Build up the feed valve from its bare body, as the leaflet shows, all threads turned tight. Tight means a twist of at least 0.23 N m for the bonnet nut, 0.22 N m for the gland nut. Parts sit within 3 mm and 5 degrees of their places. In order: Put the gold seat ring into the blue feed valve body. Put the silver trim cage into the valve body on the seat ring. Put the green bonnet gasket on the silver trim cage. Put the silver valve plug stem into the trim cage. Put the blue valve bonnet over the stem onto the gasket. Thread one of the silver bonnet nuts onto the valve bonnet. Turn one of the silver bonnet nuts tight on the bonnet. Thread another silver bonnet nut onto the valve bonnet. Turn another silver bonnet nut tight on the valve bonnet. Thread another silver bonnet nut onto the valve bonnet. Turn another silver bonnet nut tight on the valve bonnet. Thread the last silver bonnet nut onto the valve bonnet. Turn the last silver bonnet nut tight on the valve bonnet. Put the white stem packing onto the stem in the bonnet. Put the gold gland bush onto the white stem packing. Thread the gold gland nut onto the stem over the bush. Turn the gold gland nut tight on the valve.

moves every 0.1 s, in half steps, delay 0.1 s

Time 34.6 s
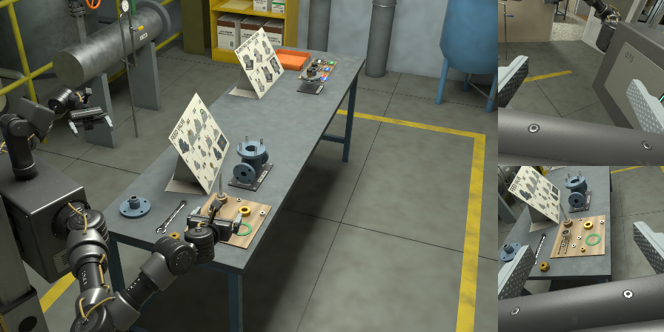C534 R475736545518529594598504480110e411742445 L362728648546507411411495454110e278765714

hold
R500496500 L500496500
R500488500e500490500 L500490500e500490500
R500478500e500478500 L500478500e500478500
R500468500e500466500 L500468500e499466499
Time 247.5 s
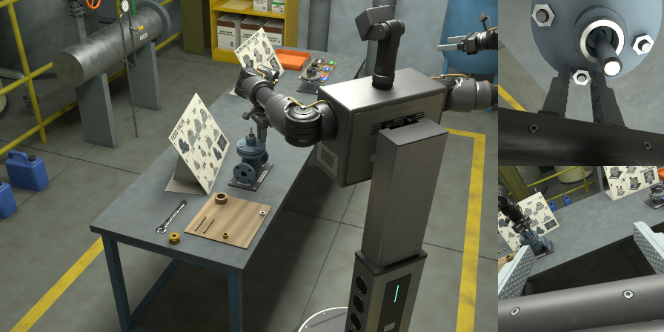C534 R683683734421529554558505582110e748688636 L510788734500600500448500585024e498697678

L499500499500382500500e500502503
L500498500500380500500e501502499
L501500499500380500500e501498501
L500500500500380500500
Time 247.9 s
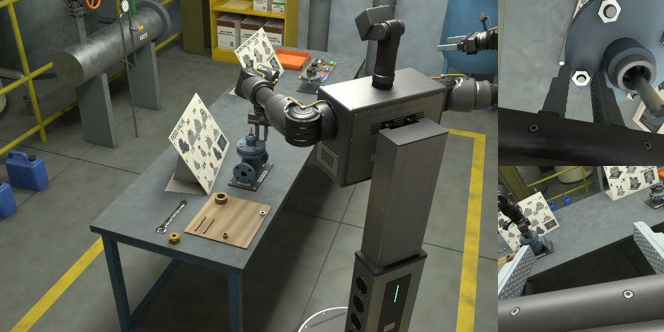C534 R683683734421529554558504582110e748688636 L510788734500600500401500514024e498697678

L500500500500390500500e501510499
L500500500501430499500
L500500500501472499500
hold
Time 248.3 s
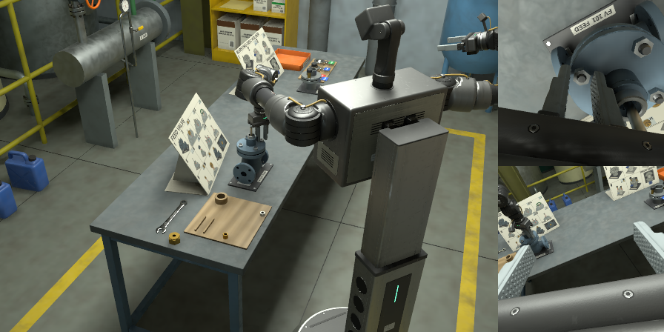C534 R683683734421529554558505582110e748688636 L510788734500600501412500453024e498698678

hold
L500498500500500500476
hold
hold
hold
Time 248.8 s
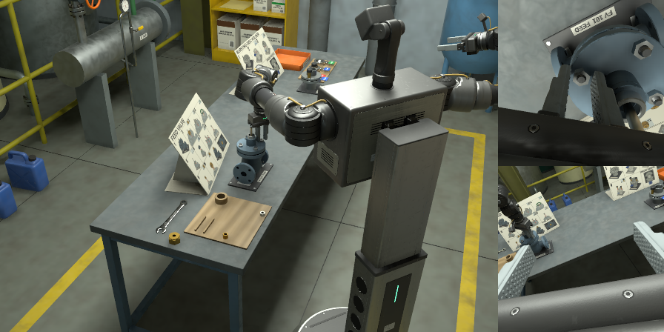C534 R683683734421529554558505582110e748688636 L510788734500600500412500452020e498699677

hold
hold
L500500500500506500500
L500500500500538500500
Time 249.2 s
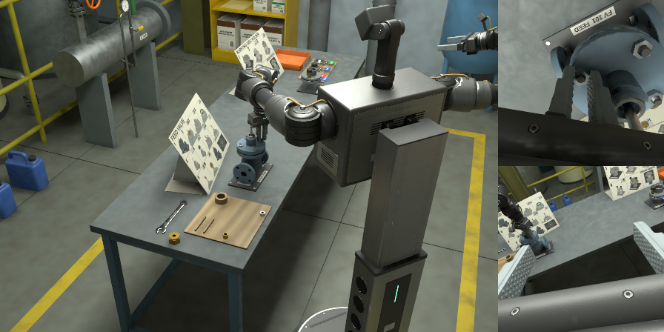C534 R683683734421529554558504582110e748688636 L510788734500600500412500452016e498699677

L500502500500574500500
L500502500500602500500
L500502500500614500500
L500502500500620500500e506468502
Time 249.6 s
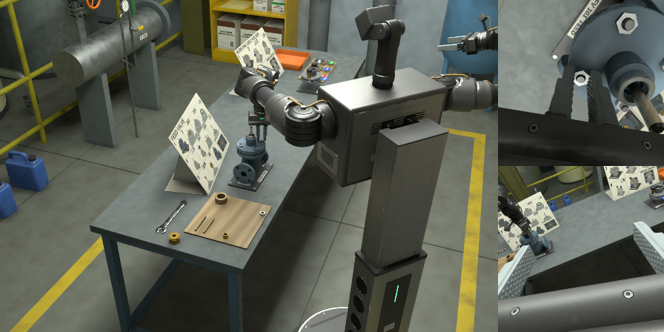C534 R683683734421529554558504582110e748688636 L510788734500600500400500507016e498697678

L500502500500624500500
L501502501500622500500
L503502500500620500500e506486502
L503502500500622500500e500500503
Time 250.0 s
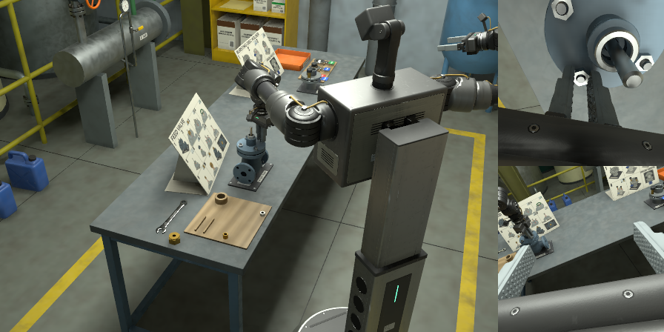C534 R683683734421529554558504582110e748688636 L510788734500600500443500582016e500690678

L503502500500622500500e501500501
L501502499500622500500e499500501
L501502499500622500500e499502501
L503502497500620500500e497502500
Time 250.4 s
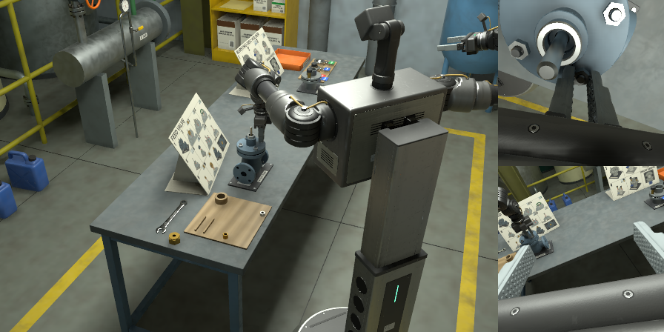C534 R683683734421529554558504582110e748689636 L510788734500600500528500596016e500690679

L503502497500622500500e497502500
L503502497500622500500e499504499
L503502497500624500500e497506500
L503502497500622500500e499504499
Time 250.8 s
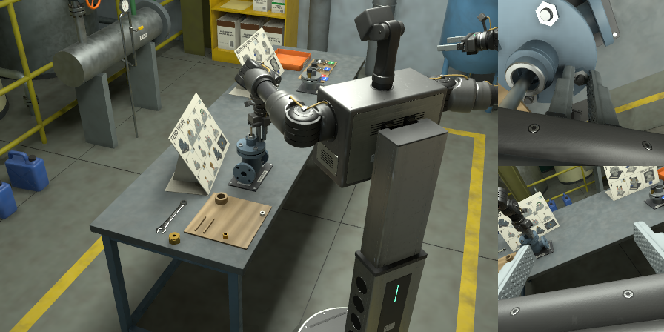C534 R683683734421529554558505582110e748689636 L510788734500600500592500538016e500690679

L501502496500620500500e499498499
L501502496500624500500e500496500
Re500500500 L500502497499622501500e501504501
L500502497499622501500e500506503
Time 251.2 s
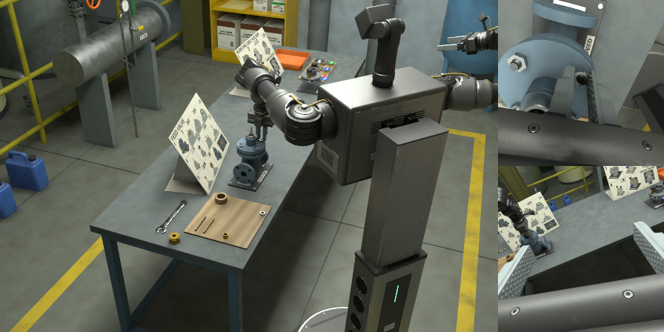C534 R683682734421529554558505582110e748688635 L510788734500600501587500452016e500689679

L500502497499618501500e500504503
L500502497500608500500e499498499
L500502497500592500500
L500502497500556500500e500498500
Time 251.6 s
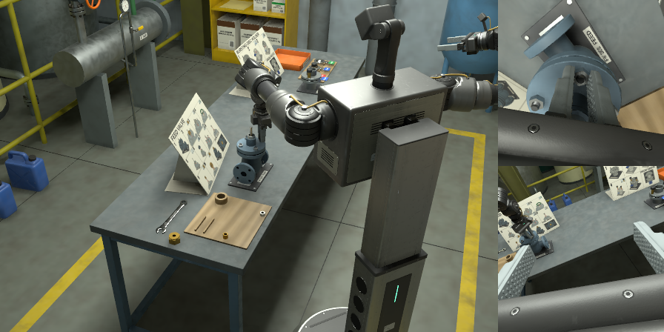C534 R683682734421529554558505582110e748688636 L510788734500600501525501403016e500690679

L499502499500522500500
hold
hold
L499502499499498501510
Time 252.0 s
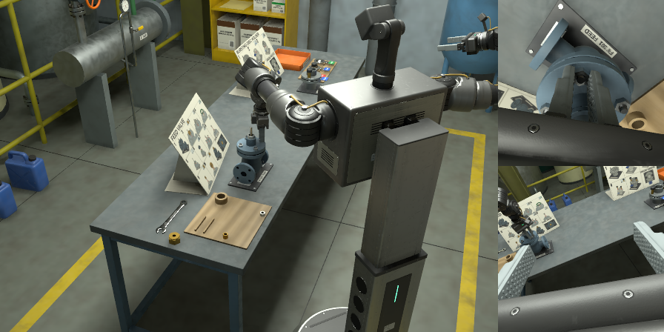C534 R683683734421529554558505582110e748688635 L510788734500600501507501400016e500689679

L499502499499498501508
hold
L499500499
L500498500500492500500
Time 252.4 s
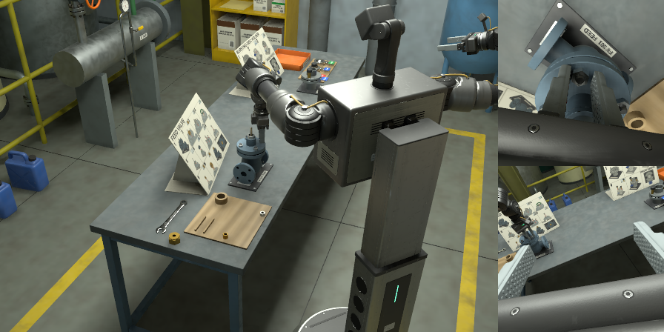C534 R683683734421529554558505582110e748688635 L510788734500600500508500400024e501689679

L500498500501452499500
L500500500501406499500
L497500500500384500500
L500500500500380500500
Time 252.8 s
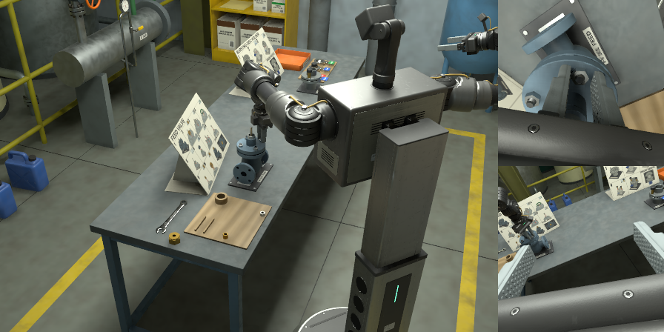C534 R683683734421529554558505582110e748688635 L510788734500600501551500414024e499691678

L500500500500382500500
L500500500500382500500
L500500500500380500500e500514503
L499500499500382500500e499502499
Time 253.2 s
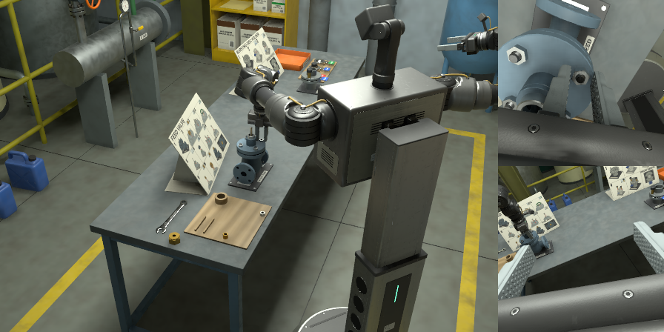C534 R683683734421529554558504582110e748688635 L510788734500600500599500483024e498697678

L500498500500382500500e500498497
L500498500500380500500e501498501
L500500500500380500500e501502499
L500500500500380500500e501504501
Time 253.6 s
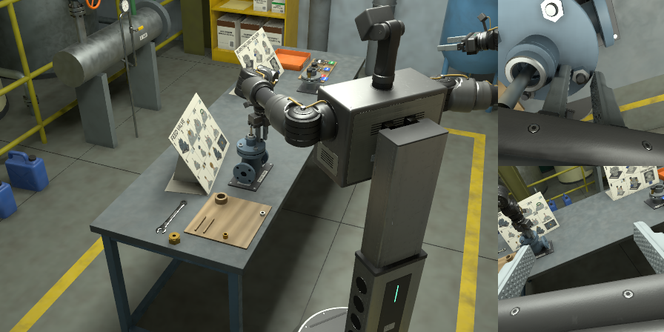C534 R683683734421529554558505582110e748689636 L510788734500600500577500564024e498697678

L499502499500380500500e500500500
L500500500500380500500e503496503
L500500500500382500500e503498500
L500500500500380500500e501502499
